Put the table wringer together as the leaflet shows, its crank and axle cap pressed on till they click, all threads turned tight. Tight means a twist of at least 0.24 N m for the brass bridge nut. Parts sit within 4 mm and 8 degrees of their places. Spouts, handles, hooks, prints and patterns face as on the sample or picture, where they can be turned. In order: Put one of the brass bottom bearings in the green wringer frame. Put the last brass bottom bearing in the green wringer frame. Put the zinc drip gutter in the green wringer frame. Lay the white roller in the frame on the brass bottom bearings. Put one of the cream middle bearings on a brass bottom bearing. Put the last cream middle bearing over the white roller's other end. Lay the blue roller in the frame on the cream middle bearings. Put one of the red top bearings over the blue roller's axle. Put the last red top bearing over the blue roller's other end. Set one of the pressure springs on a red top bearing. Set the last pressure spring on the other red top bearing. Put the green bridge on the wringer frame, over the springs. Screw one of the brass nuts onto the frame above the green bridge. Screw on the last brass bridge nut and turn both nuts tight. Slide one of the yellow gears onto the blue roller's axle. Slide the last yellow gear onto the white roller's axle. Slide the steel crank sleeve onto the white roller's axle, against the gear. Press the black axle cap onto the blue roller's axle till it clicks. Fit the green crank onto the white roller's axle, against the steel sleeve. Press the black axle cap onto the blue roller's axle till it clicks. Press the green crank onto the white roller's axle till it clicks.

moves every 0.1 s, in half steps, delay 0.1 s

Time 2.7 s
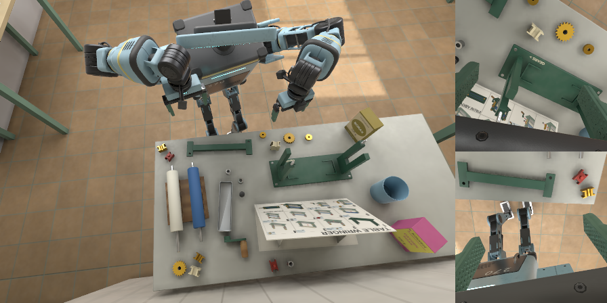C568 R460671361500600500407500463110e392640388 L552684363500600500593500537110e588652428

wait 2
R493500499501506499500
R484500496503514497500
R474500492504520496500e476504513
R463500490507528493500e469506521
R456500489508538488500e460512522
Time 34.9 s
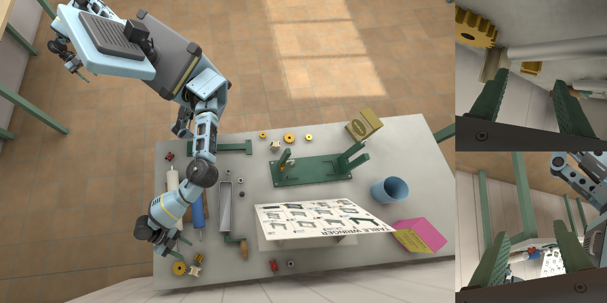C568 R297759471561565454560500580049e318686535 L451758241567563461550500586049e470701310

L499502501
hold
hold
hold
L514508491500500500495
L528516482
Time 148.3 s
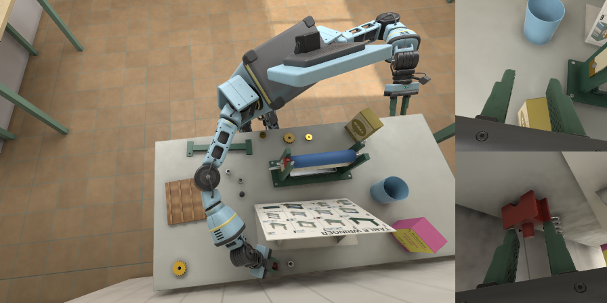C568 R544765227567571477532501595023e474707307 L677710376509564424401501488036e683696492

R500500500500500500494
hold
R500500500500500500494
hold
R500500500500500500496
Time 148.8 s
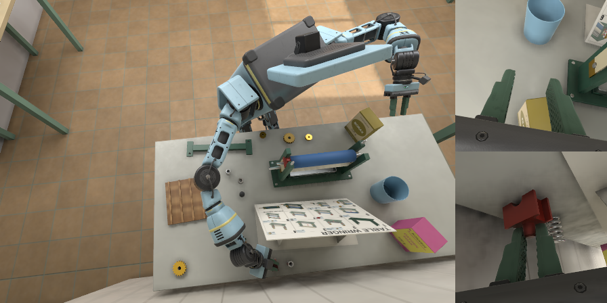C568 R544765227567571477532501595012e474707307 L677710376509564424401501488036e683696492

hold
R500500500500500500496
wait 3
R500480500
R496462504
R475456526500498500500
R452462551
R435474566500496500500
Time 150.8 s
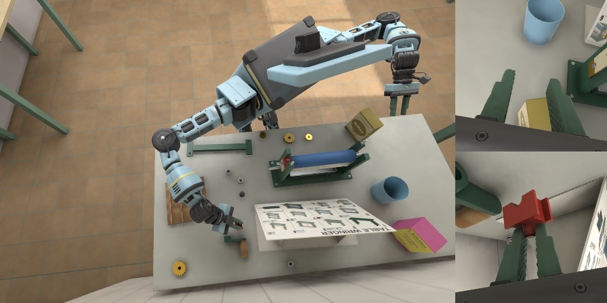C568 R504755271568571482526500597012e429707351 L677710377509564424401501488036e683696492

R473538529500498500500
R489532512
R497526503
R500518500
R500514500
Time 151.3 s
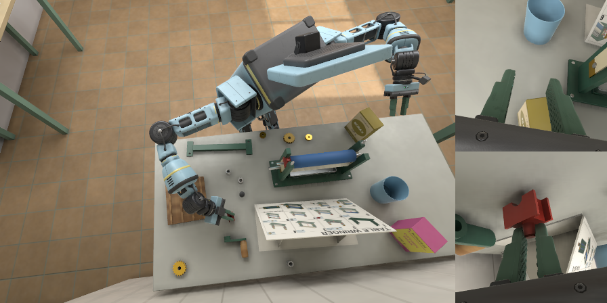C568 R499764277569570483524500597012e427708354 L677710376509564424401501488036e683696492

R500508500
hold
hold
R501504499501500501523
hold
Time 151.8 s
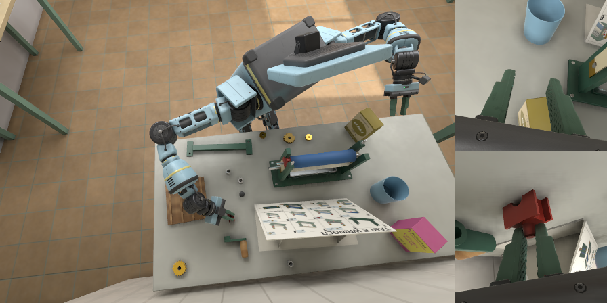C568 R498765277569571482524501597019e427708354 L677710377509564424401501488036e683696492

R500502500
hold
R500488500
R500464500
R500458500509508505500 L500500500
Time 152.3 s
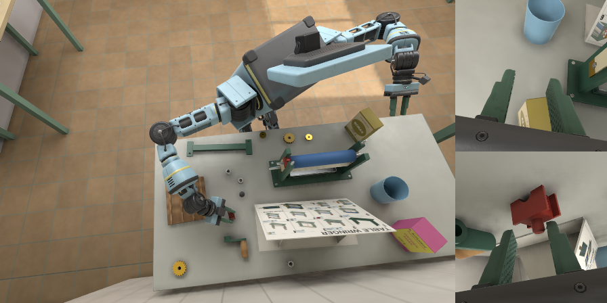C568 R499761277568571483524500597035e427707354 L677710376509564424401501488036e683696492

R497476500525524518500
R497494500536536526500e511482474
R497500500539542531500
R497502500538546533500
R499504501534548534500
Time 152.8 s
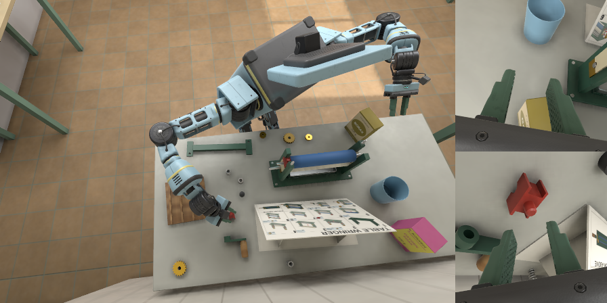C568 R498758277545589488556482581035e430702348 L677710376509564424401501488036e683696492

R499504501529550533500
R497502500525552535500
R497502500522552535500
R497502500518550533500
R497504500512542531500
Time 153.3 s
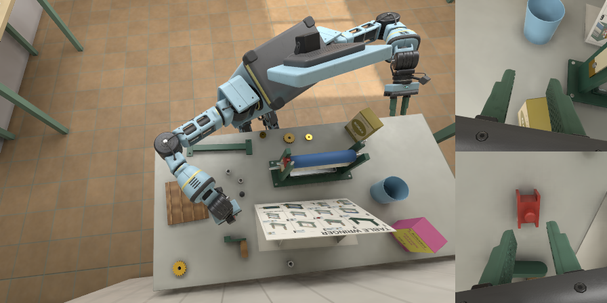C568 R497759278511599497590491542035e438702335 L677710376509564424401501488036e683696492

R497504500506530522500
R497502500505518513500
R497500500503508506500
R499500501
hold
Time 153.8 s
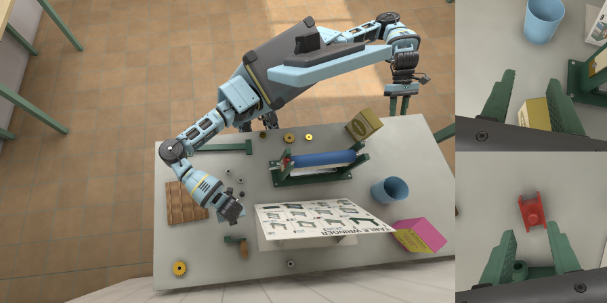C568 R496759278500600500596500527035e441703331 L677710376509564424401501488036e683696492

hold
R502510510
R503520517
R503524514
R500522506499500499500
R500518500
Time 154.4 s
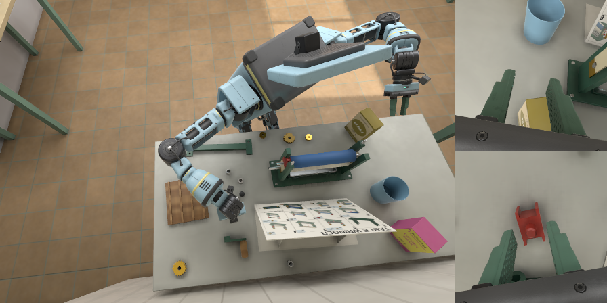C568 R497764280500600500596500527035e440703332 L677710377509564424401501488036e683696492

R500514500
hold
R500502500
R500500500500500500494
hold
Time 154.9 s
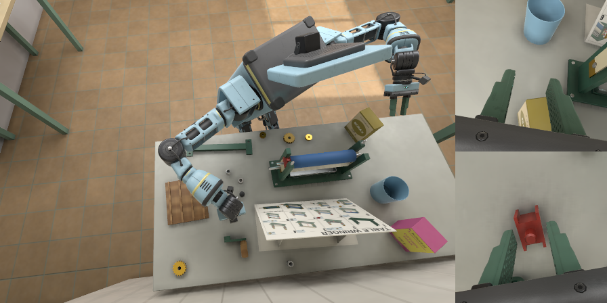C568 R497766280500600499596500527029e440703332 L677710377509564424401501488036e683696492

R500500500500500500494
hold
R500500500500500500494
hold
R500500500500500500494
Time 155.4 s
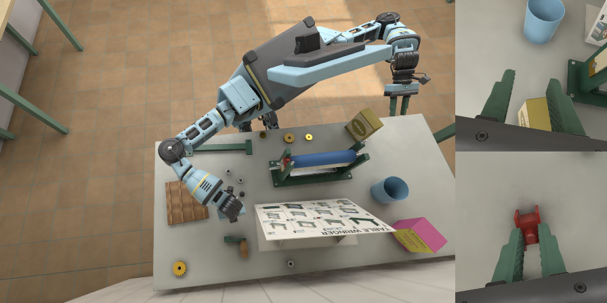C568 R497766280500600499596500527017e440703332 L677710376509564424401501488036e683696492

hold
R500500500500500500496
hold
R500500500500500500496
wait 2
R499476501
R503452506501500499500
R527438520503500497500
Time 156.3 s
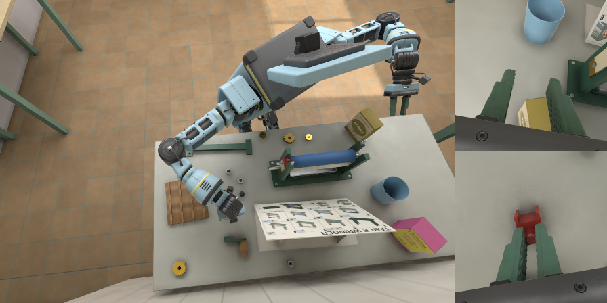C568 R497762280500600499596500527012e440702333 L677710376509564424401501488036e683696492

R555434535506498497500
R573434542507498496500
R579440544507500496500
R582444544507500496500e538494459
R586446543506500497500e547488453
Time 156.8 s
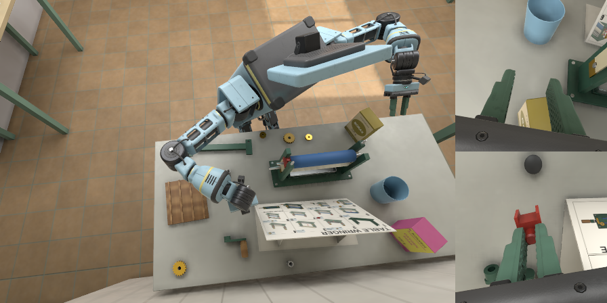C568 R514745290504600504596495528012e447702325 L677710376509564424401501488036e683696492

R589450540504500496500e557486452
R590454541504500496500e561486453
R592454540
R592456537503502497500
R593460535
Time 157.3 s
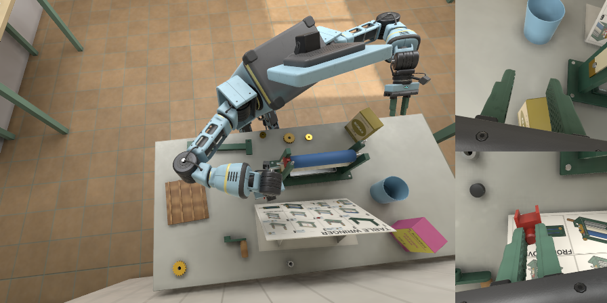C568 R538732301507600507596491527012e464698312 L677710377510564424401501488036e683696492

R594462537501502499500
R594462537501502499500
R594462537501502499500e593468475
R593464535500504500500
R594464537
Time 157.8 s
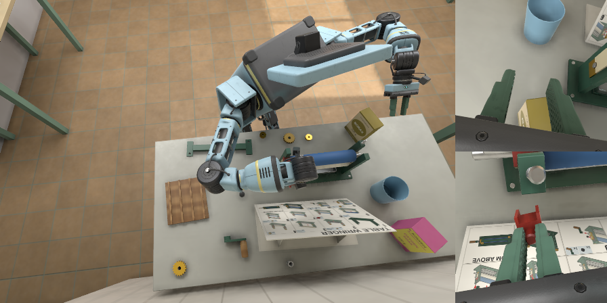C568 R564722310508599508596490525012e489690303 L677710376510564424401501488036e683696492

R594466537500504500500
R596466538497504500500
R596468538497504500500e601460513
R595468540499504501500e594448523
R593468538499506501500e591446531
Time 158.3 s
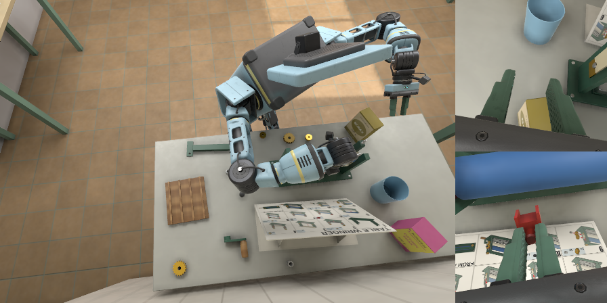C568 R590712320507600507597492521012e517680305 L677710376510564424401501488036e683696492

R593470541497506503500
R593472541496506502500
R595470543494506503500
R593474544496506504500
R592478545496506504500e590468574
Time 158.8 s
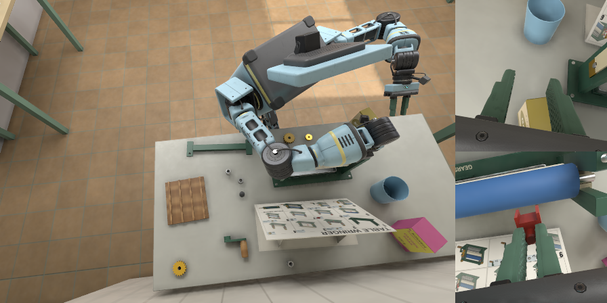C568 R616704331503600503599496516012e544671318 L677710376510564424401501488036e683696492

R585486541496506504500e580470578
R573494536496506502500e573482571
R546512521496504502500
R516526507
R501526499
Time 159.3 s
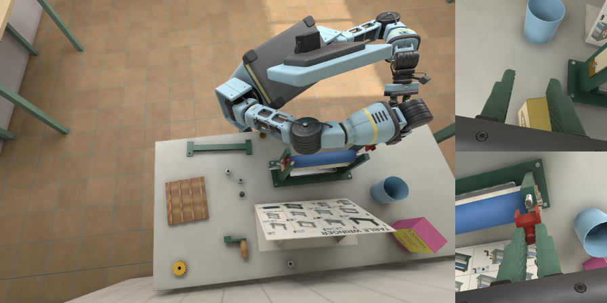C568 R634704340500600500599500511012e560668332 L677710377509564424401501488036e683696492

R497518497
R500510500
hold
R500500500
hold
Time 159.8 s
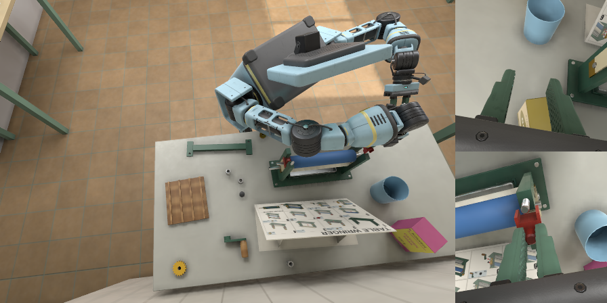C568 R634707339500600500599500511012e560669331 L677710377509564424401501488036e683696492

hold
R499504499
R500508497499500499500
R500510497
R501506499
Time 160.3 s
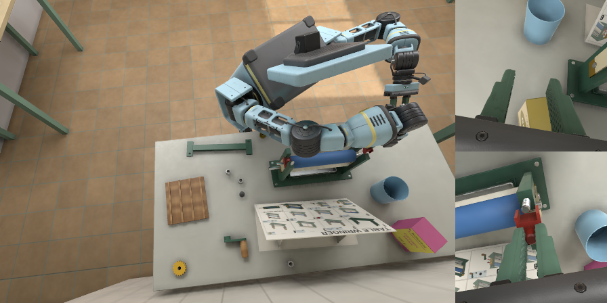C568 R634708339501600499599499511012e559669330 L677710377509564424401501488036e683696492

R503504500
hold
R497502500
R493502499
R496504499
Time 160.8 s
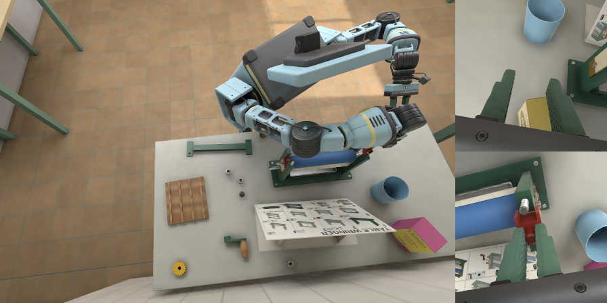C568 R634709339501600499599499511012e558670329 L677710377509564424401501488036e683696492

R501506499
R503506500
hold
hold
hold
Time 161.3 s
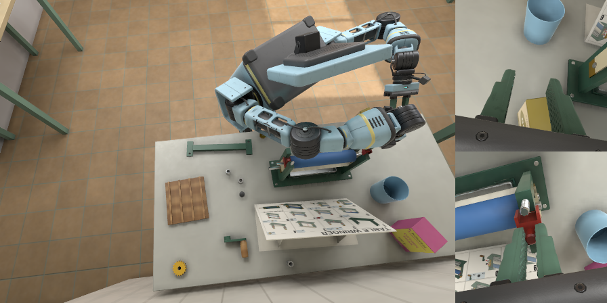C568 R634710339501600499599500511012e559670329 L677710377509564424401501488036e683696492

R500516500
R500534500
R500548500
R500550500
R500544500
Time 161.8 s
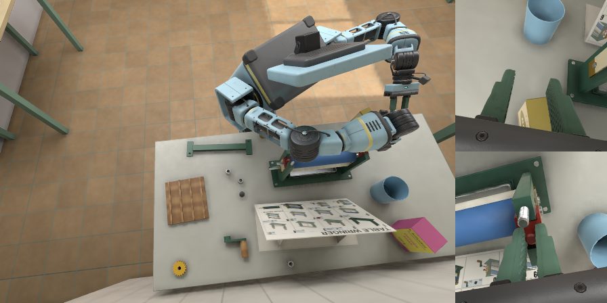C568 R634719339501600499599500511012e559674327 L677710376509564424401501488036e683696492

R500534500
R500524500
R500514500
hold
R500502500
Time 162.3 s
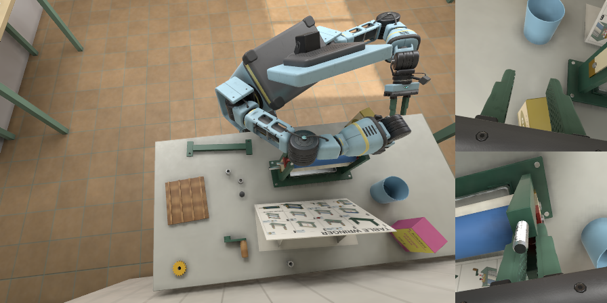C568 R634725339501600499599499511012e558677325 L677710376509564424401501488036e683696492

hold
hold
R500500500500500500515
hold
hold
hold
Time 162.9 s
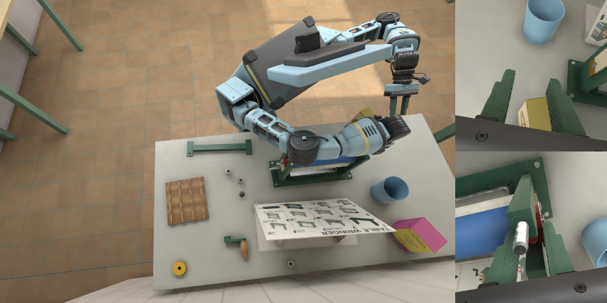C568 R634725339501600499599499511027e558677325 L677710376509564424401501488036e683696492

R500486500
R500460500
R493434499497502500500
R481416496494504497500
R463416484490506496500
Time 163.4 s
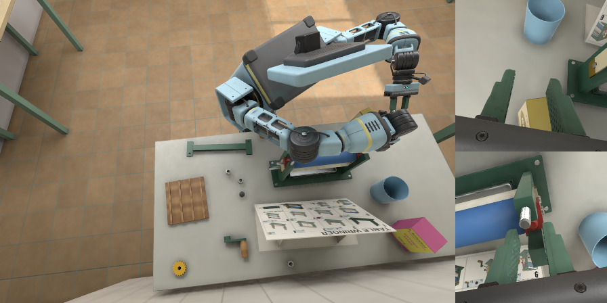C568 R633712338501600497600499510027e557671327 L677710377509564424401501488036e683696492

R441428466489506495500
R426436453487508493519
R421442447486508492500
R421446447484508493500
R422450446484508493500
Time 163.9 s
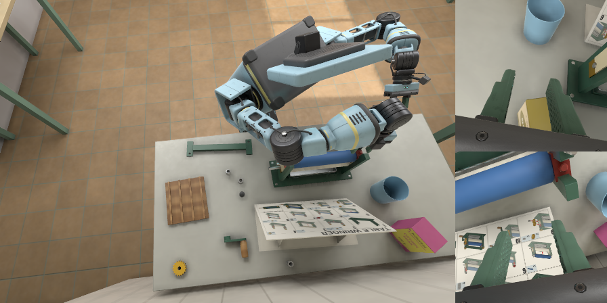C568 R613695327507598484600493503046e537660319 L677710376509564424401501488036e683696492

R421452444486508492500
R420454441487506493500e412482483
R420458439487506493500
R419462437486506492500
R419468434488502489500
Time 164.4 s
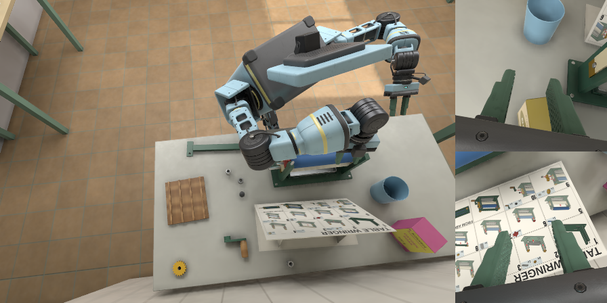C568 R591683311513595470599486499046e513657315 L677710377509564424401501488036e683696492

R422472434491494489500
R423478433497482489500
R426486433501466487500
R427492429501456482500e402552490
R430496426498454479500e405558496
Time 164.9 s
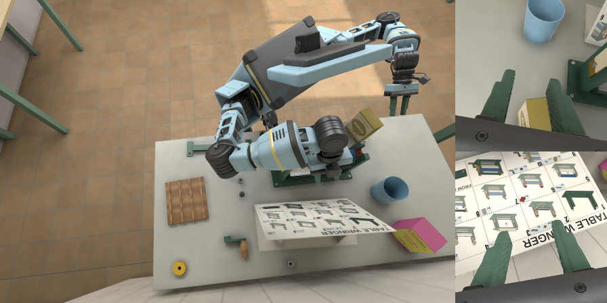C568 R570677293532591473594473521046e487667311 L677710376509564424401501488036e683696492

R435502423497454477500e415562500
R443508421492454476500
R448516418488456475500
R452524417486458474500
R458532416486460474500
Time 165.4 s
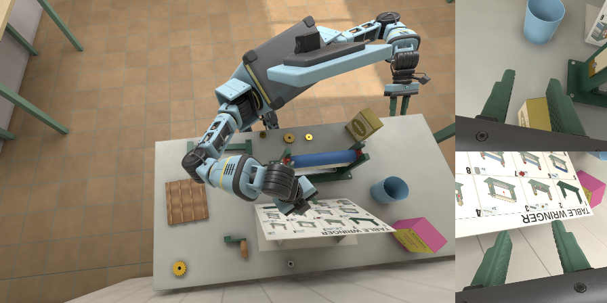C568 R554681271561578486569457559046e468683312 L677710377509564424401501488036e683696492

R462538415485464475500
R466546416484468476500
R471552417482470475500
R475558421482472475500
R477564423481474477500
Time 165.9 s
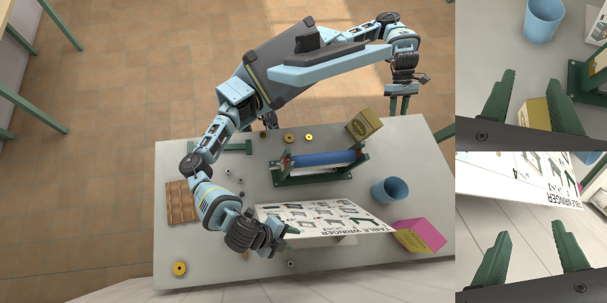C568 R545694249580560497537455581046e467694311 L677710377509564424401501488036e683696492

R478570430480478478500
R480576437480482478500
R483584445478484477500
R486590454477488478500
R488596466474492481500e513542495
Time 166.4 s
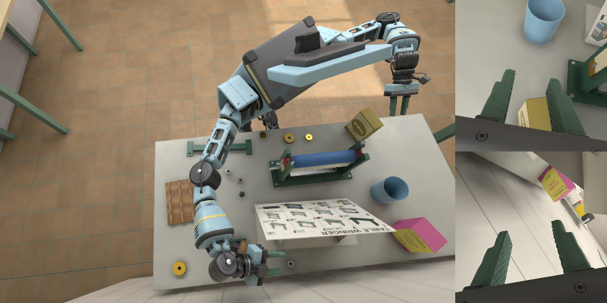C568 R539715232590543502514467593046e475704306 L677710376509564424401501488036e683696492

R492602482471496487500
R494604495473500494500
R500606503475504504500
R509606505478504515500
R516606501482502525500
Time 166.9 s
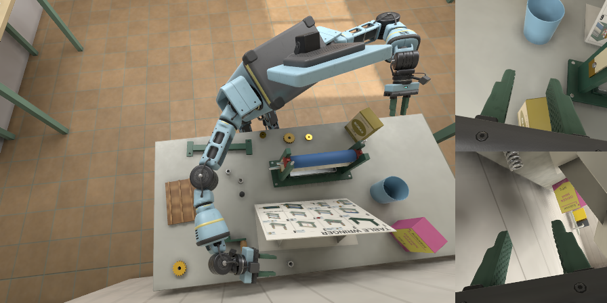C568 R538744231591541492513490599046e470716310 L677710376509564424401501488036e683696492

R527590501487500526500
R536560506491500521500
R531532508495500514500
hold
R501502501
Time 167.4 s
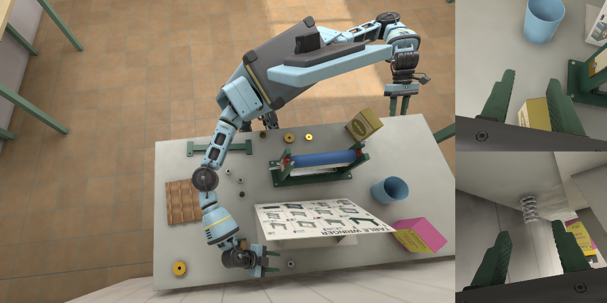C568 R545758232583554489513500599046e472718309 L677710377509564424401501488036e683696492

hold
hold
R517510497
R535522492
R548530493
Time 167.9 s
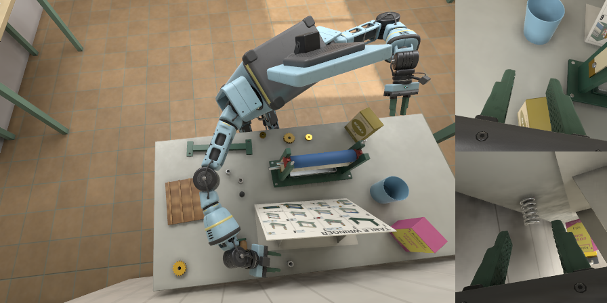C568 R549761231583554489513500599046e475719308 L677710377509564424401501488036e683696492

R551532493
R544528494
R537524496
R525516496
R516510498
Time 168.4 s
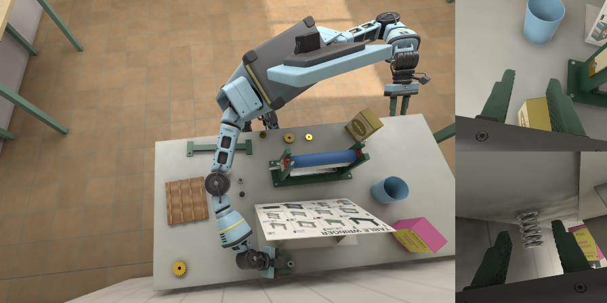C568 R559768230583555489513500599046e485723306 L677710376509564424401501488036e683696492

hold
hold
R499500499500500500497
R500500500
R500500500500500500497
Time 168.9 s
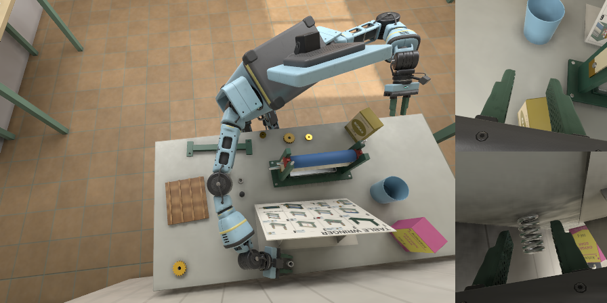C568 R560768229583554489513500599043e486724306 L677710376509564424401501488036e683696492

R500500500
R500500500500500500497
hold
R500500500500500500497
hold
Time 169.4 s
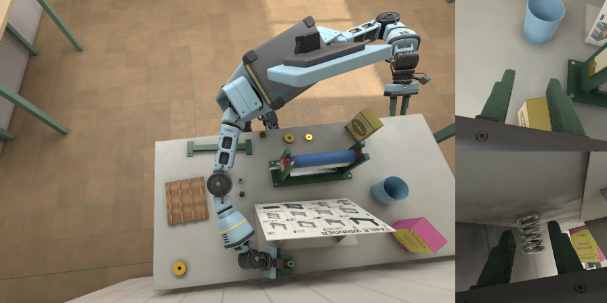C568 R560768229583555489513500599034e486724306 L677710376509564424401501488036e683696492

R500500500500500500497
hold
R500500500500500500497
hold
R500500500500500500497
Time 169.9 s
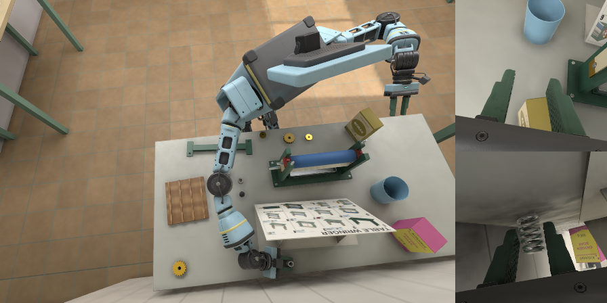C568 R560768229583555489513500599028e486724306 L677710376509564424401501488036e683696492

hold
R500500500500500500497
hold
R500500500500500500497
hold
R500500500500500500497
hold
R500500500500500500497
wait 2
R490480496
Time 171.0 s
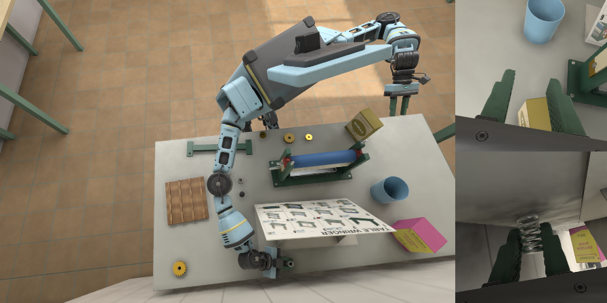C568 R560768229583554489513500599022e486724306 L677710376509564424401501488036e683696492

R476460491499500499500
R447444486496502496500
R425438487494500492500
R413430487495496490500
R415426491497492492500
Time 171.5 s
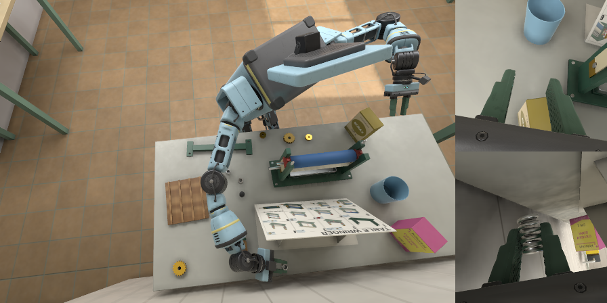C568 R547756227585551487513503599022e477718307 L677710376509564424401501488036e683696492

R424422505500486494500
R430416519503480494500
R440414534503476497500
R448414547506474500500
R454414561506472500500e477456503
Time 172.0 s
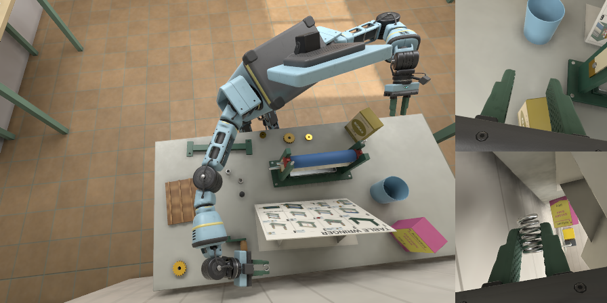C568 R528733231588547502497501600022e473709307 L677710376509564424401501488036e683696492

R461418570504470501500
R466422580504470501500
R471426586504468501500
R474426591504468501500
R480432594504468501500
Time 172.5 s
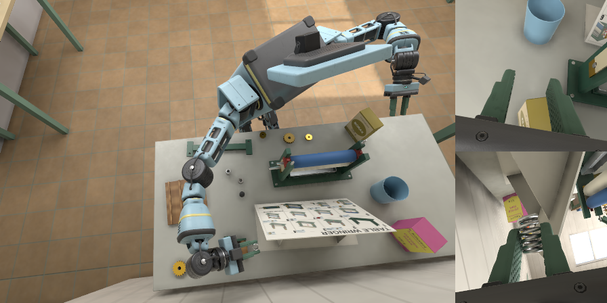C568 R518711252584547528470497595022e463701312 L677710376509564424401501488036e683696492

R486436599503468500500
R490440601503466497500
R496444606503464497500
R503450607501462499500
R513458609500458497500
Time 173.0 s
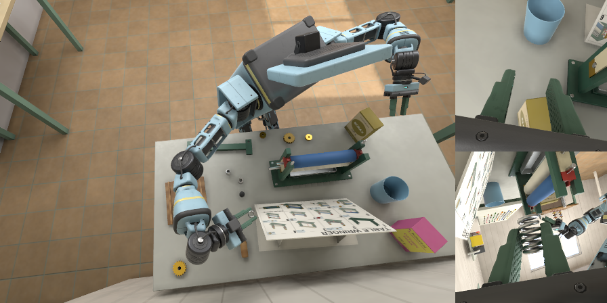C568 R516695279572545553443496582022e454700318 L677710376509564424401501488036e683696492

R523466610498456496500
R534480607496452496500
R545492603494448497500e517494485
R559506594494448497500
R568514586493450499500
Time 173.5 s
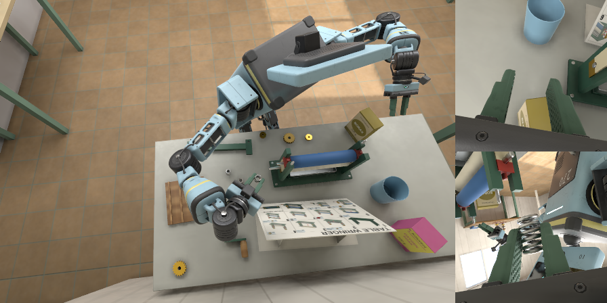C568 R525689308544546577413500550022e457699316 L677710377509564424401501488036e683696492

R573524577493452499500
R576530571492454500500
R575536566493458502500
R578540560494462503500e588506465
R572542543494468503500e587506472
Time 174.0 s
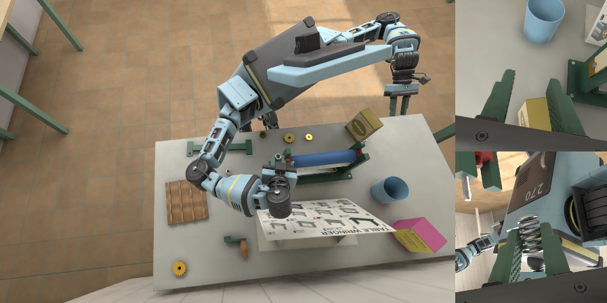C568 R545697327508552585400502508022e478701305 L677710376510564424401501488036e683696492

R562546528494472503500e584510478
R543544510499480501500e559514487
R524538498500488500500
R510526495500496500500
R501520499
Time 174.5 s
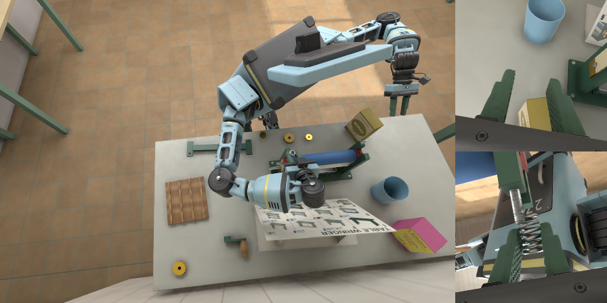C568 R557708332490554583401500488022e491704302 L677710376509564424401501488036e683696492

hold
hold
hold
hold
R500512500
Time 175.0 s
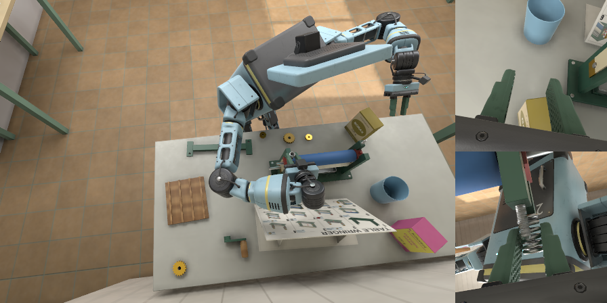C568 R557710332490554583401500489022e491704302 L677710376509564424401501488036e683696492

R501524501499502501500
R501530501
R501530501
R500524500
R501518499
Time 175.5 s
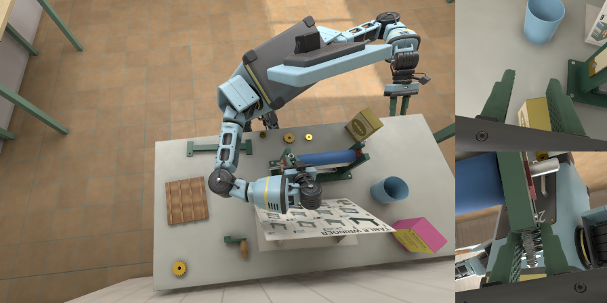C568 R557717332491555583401499489022e490708302 L677710376509564424401501488036e683696492

R501514499
R500514500
R500512500
R500512500
hold
